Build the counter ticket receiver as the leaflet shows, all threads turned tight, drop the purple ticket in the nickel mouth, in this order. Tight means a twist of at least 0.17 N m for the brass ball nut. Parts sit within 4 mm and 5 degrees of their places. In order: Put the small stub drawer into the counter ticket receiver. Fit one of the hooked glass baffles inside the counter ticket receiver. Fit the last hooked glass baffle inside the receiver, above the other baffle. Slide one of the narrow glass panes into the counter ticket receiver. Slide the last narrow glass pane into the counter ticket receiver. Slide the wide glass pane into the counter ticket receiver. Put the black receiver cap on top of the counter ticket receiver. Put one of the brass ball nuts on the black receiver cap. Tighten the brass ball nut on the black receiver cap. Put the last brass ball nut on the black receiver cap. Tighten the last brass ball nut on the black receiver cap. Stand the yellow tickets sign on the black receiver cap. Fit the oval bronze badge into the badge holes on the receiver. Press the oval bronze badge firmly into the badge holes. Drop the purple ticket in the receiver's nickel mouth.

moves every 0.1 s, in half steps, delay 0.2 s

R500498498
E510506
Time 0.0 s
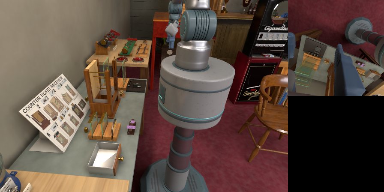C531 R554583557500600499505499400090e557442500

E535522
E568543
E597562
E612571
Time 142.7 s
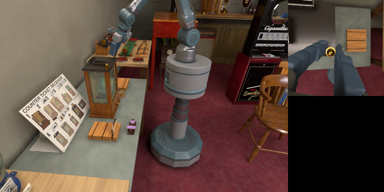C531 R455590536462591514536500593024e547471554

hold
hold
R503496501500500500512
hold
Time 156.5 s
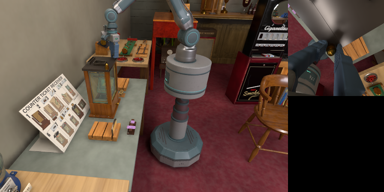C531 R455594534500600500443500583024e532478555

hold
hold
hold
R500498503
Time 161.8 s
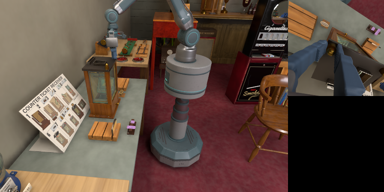C531 R456594529501600500487500401024e533478553

R489498506500616500500
R492498510501616502500
R493498510501614501500
R495498511500614500500
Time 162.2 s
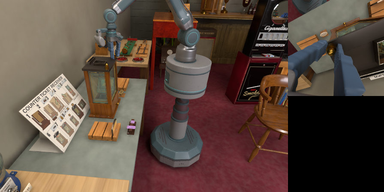C531 R454594530500600500411500455024e531479554

R498498512500614500500
R500498512500614500500
R503498512500616500500
R505498511500612500500
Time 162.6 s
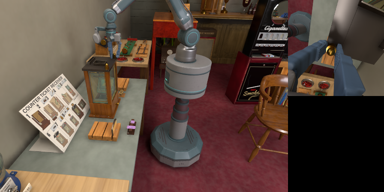C531 R453594532500600500404500527024e531479555

R507498508500594500500
R505498506500570500500
R503498503500538500500
hold
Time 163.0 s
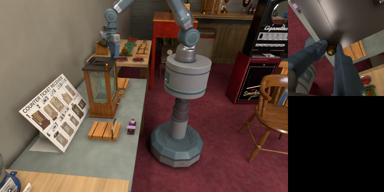C531 R455594534500600500444500583024e532478555

R499498502500502500500
hold
R499498502500500500511
hold
hold
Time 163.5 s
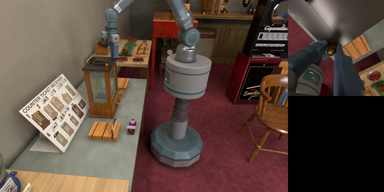C531 R455594534500600500449500586024e532478555

R502498501
hold
R502496504
R499496506500496500500
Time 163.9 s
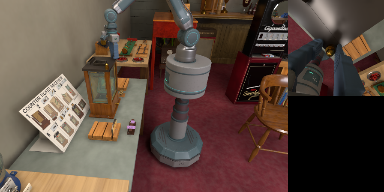C531 R454594534500600500449500586035e532478555

R497498505500474500500
R496498500500448500500
R495498494500420500500
R494498489500398500500
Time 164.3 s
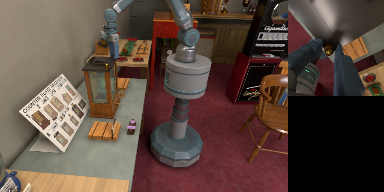C531 R453594535500600500433500574035e531479555

R497498487500390500500
R499496485500388500500
R502496485498388501500
R503498486498388500500
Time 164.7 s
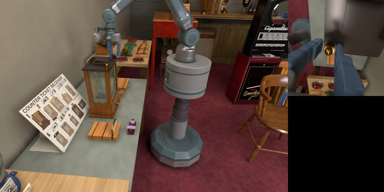C531 R452594532500600501400500505035e530480554

R508498487500388500500
R511498489500388500500
R516496491499388502500
R516496493499390501500
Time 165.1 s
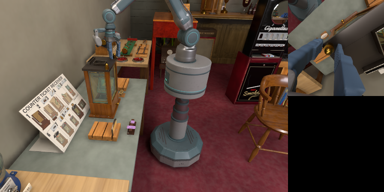C531 R453594529501600500430501428035e531480553

R517496497500390500500
R517500500502388499500
R517498504500388500500
R518498507500388500500
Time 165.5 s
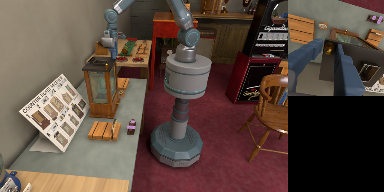C531 R457594527500600500517500401035e533478553

R518498511500388500500
R514496512500388500500
R510496513500390500500
R508498517500390500500
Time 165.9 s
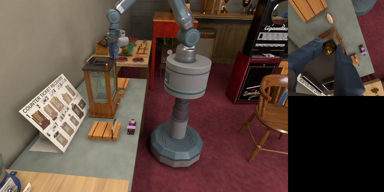C531 R459594529500600500579500438035e535477554

R506498517501388502500
R503498518502388501500
R499498516502388500500
R495498515500388500500
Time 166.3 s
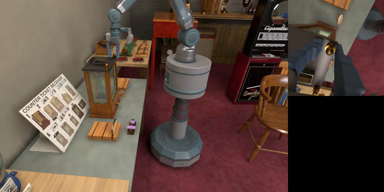C531 R460594532500600500599500517035e536476555

R492498514500388500500
R492496512502392501500
R491496506501410501500
R492498498501432502500
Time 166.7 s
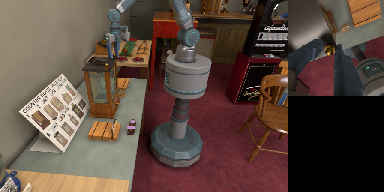C531 R458594535500600500547500588035e535477556

R495498498500462500500
hold
hold
R502498500
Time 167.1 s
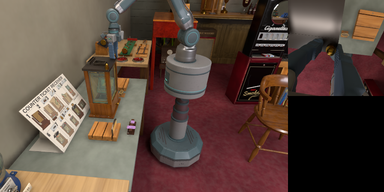C531 R457594535501600500524500597035e534477556

hold
hold
R502498500500500500465
hold
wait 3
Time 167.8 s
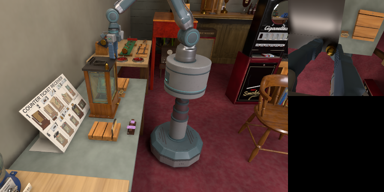C531 R457594535501600500525500597024e534477556

hold
R504498501498514500500
R506498499498538500500
R510498497498566501500
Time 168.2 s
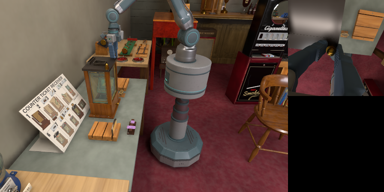C531 R457594535501600501526499597024e534477556

R511498496498592501500
R511498491498606501500
R509498489498610501500
R507498488499610502500
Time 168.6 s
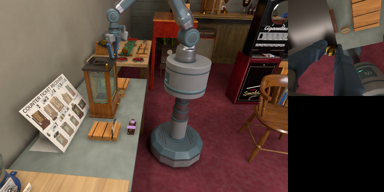C531 R458594534501600501573499568024e535477555

R504498486499610502500
R501498486498610501500
R498498486498610502500
R496498487498610502500
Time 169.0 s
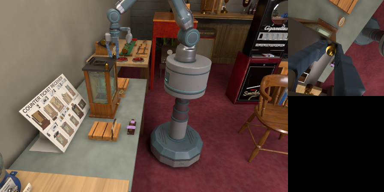C531 R459594532501600501600499492024e535477554

R493498488499610503500
R490498490499612503500
R489498492500612503500
R487498494501610503500
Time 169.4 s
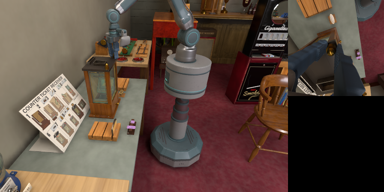C531 R458594529501600500553499415024e534478553

R486498497499610502500
R486498500500610502500
R486498503500610502500
R487498506501610502500
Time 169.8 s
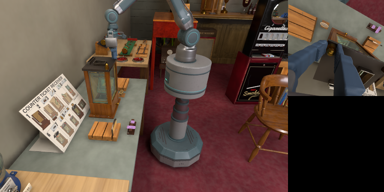C531 R456594529501600500473500404024e532479553

R489498508501610502500
R490498510501604502500
R494498511500592500500
R497498510500578500500
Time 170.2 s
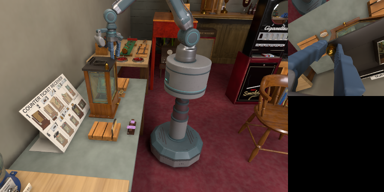C531 R454594530500600500416500446024e531479554

R497498509500568500500
R498498508500560500500
R499498508502554500500
R500498508500544500500
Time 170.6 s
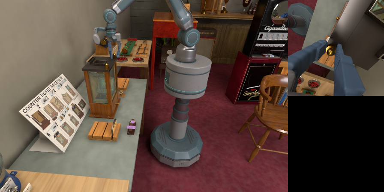C531 R453594531500600499400500504023e531479554

R499498506500534500500
R499498506500524500500
R499498504500514500500
hold
